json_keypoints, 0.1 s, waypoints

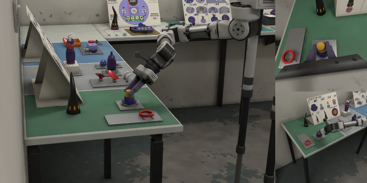R 785 144 863, 72 19 -67, 25 -97 0, 30. Base. Camera 1116 1908 1455, -19 -93 -31, -98 20 1
{"arm": {"points": [698.4, 121.2, 943.0, 778.6, 168.0, 863.1, 791.3, 119.7, 863.2]}, "base": [0.0, 0.0, 0.000]}

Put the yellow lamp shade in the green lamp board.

{"arm": {"points": [694.8, 120.0, 937.5, 781.7, 152.8, 860.9, 786.6, 133.4, 860.8]}}
